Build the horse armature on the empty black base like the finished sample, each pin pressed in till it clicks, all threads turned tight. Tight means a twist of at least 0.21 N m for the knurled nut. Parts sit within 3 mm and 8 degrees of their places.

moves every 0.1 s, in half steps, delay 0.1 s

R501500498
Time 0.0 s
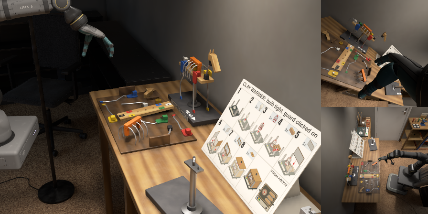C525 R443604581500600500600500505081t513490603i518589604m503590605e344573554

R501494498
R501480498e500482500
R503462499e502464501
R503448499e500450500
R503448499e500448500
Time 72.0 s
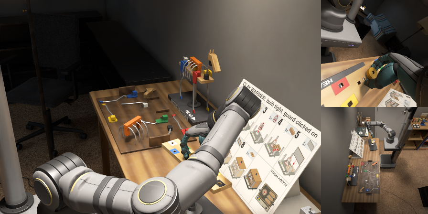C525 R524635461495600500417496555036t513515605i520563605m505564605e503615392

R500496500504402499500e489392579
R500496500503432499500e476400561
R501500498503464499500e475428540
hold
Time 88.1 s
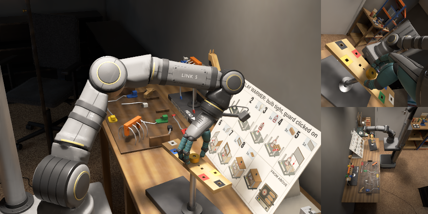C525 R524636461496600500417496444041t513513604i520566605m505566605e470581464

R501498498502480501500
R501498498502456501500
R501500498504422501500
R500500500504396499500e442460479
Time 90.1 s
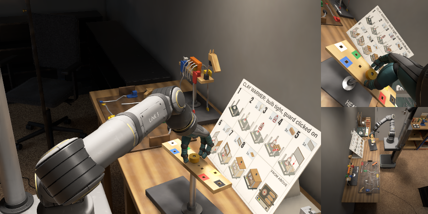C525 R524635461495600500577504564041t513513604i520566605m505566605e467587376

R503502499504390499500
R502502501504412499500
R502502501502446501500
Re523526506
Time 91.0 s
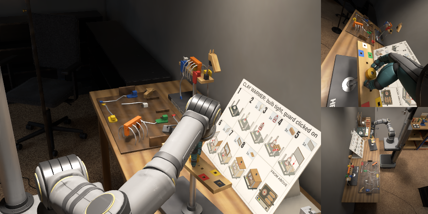C525 R524636461495600500518501598041t513513604i520566605m505566605e483610372

R499498497t500512500i500488500m500488500
R501498498500502500500t500505500i500496500m500497500
R500498500500512500500t502523493i499489497m500489496
R500500500498524499500t505540479i497479492m499481491
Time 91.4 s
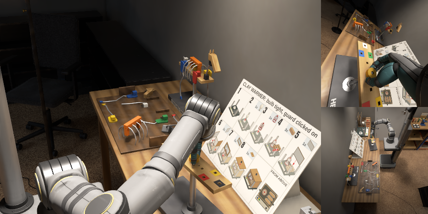C525 R524635460495600500518501598025t513521604i520558606m505558605e483610371

R502500501498534499500t508549464i496471486m498474485
R503498499498538499500i496473487
R504498499498540499500t510548463i496471486m498472484
R504498499498538499500t511547464i495472487
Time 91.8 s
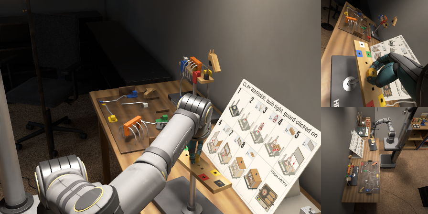C525 R523635460495600500535502594019t511525603i521555605m506557604e479606371

R507498498500526500500t511545468i495475488m497473486
R508498496500514500500t512541474i496479491m498477489
Rt512537480i496483493m498480491
Rt511531486i496486495m499483494
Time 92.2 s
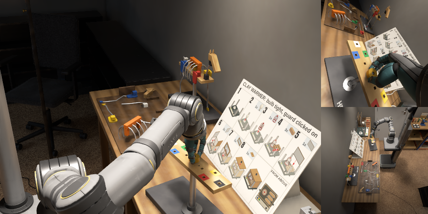C525 R523635461495600500550502587018t508525603i522554605m506557604e475601371

Rt510524491i497488496m500488496
R507498498500504500500t509516495i497491498m501492498
R507498498500514500500t508515495i497492497
R505498498498526499500t508517495i497490497m501491497
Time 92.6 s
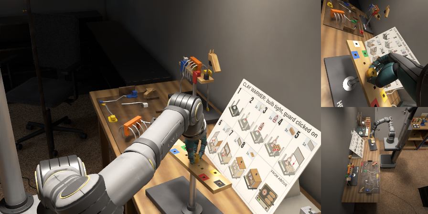C525 R524635460495600500550503586020t510524604i521556605m504556605e475601371

R505500498498536499500t508524491i497487496m500488495
R503500499498538499500t508533484i497481493m499485493
R499498502498540499500t508536481i497478492m499485493e476460513
R500498500498538499500t509537480i496477491m500484493
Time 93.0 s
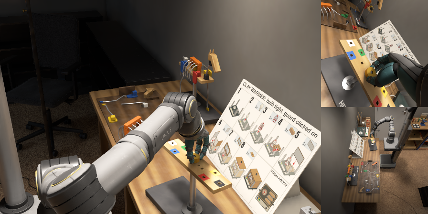C525 R524635460495600500565503576018t512525604i521557605m505554604e471595372

R499498502500526500500
Rt511534483i494480492m500486494
Rt511529487i495483494m498488495
Rt512523491i495486496m498490496
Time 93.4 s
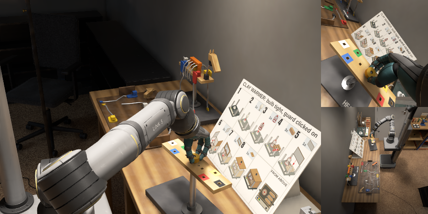C525 R524635460496600500577503564017t509525604i522555605m506554605e468590373

Rt512519494i497489497m499493498
R500498500497502501500t511514496i497491497m500495498
R500500500497514501500t509512497i498492498m500496499
R500500500497526501500t508511497m500497499
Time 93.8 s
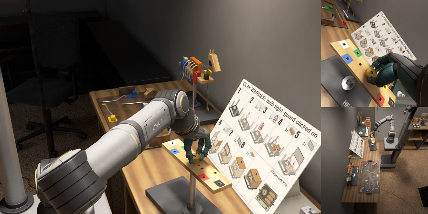C525 R524635460495600500577504564019t510524604i521556605m505554605e468590374

R500500500498536499500t510515495i498490497m500495498
R497498501498538499500t510522493i497486496m500492497
R497498501498540499500t511527489i497483494m500489495
R499498502498538499500t512529487i496481493m500489495
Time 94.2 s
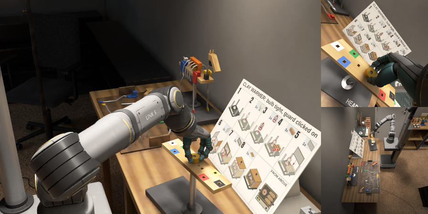C525 R524635460495600500588504547018t509525604i521557606m505553605e465585377

R499498502500528500500t513527488
Rt514525490i496484495m500491496
Rt514522491i498485495m500494497
Rt513520492i498486496m500496498
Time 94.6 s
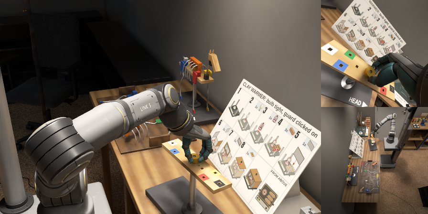C525 R524636459496600500594504534015t509527604i519557605m505551604e462580381

Rt512517494i498488496m500498499
Rt509512497i499491498m500499500
Rt503504499i500497499
Rt500499500i501500500m500501500
Ri500501500
Rt501499500i500502500m500502500
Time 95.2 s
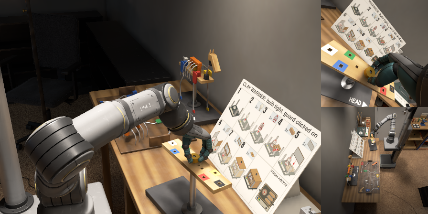C525 R524635459496600500594504533018t508524604i520558606m505551604e462580381

Rt502498500i500502500m500502500
Rt502494500i500505500m500506500
Rt504488500i500509499m500513500
Rt505488500i500506499m501515500
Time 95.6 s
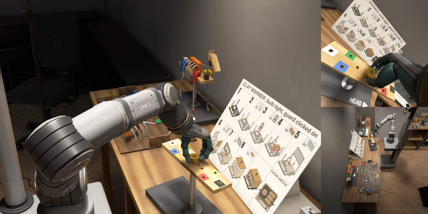C525 R524635460496600500594504533027t509520604i520562606m505556604e462579381

Rt503493501i500502500m501510501
Rt501499500m500502500
Rm500498500
Rm500498500
R502492501
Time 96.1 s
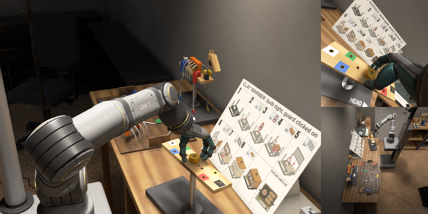C525 R524635460496600500594504534041t513512604i520566606m505567605e462579381

R502484501
R502472501
R501466498
R501466498
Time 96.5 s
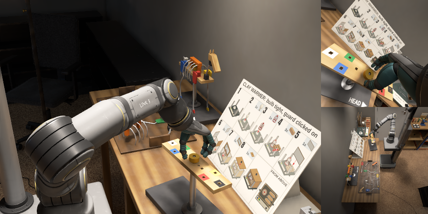C525 R524632460496600500594504534041t513513604i520566606m506566605e462580381

R501472498
hold
R502492501
hold
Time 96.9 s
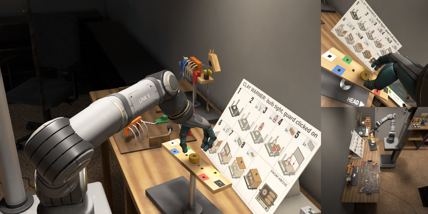C525 R524628460496600500594504534041t513513604i520566606m506566605e462580381

hold
hold
R502502501500494500500
R502504501500488500500
R502508501500478500500
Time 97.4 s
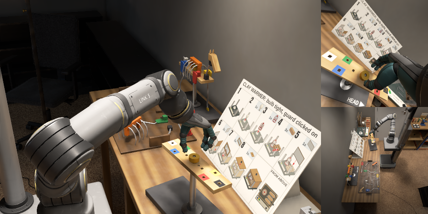C525 R524628460496600500594504535041t513513604i520566606m506566605e462580381

R500512500501468498500
R500516500501462498500
R500516500501458498500
R501516503501456498500
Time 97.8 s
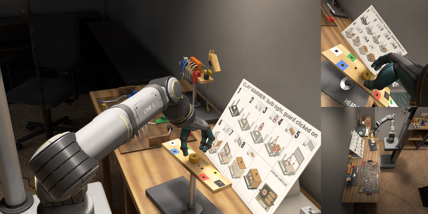C525 R524630460497600500585503552041t513513604i520566606m506566605e464585377

R501516503501456498500
R502516501501456498500
R502516501501458498500
R502516501499458497500
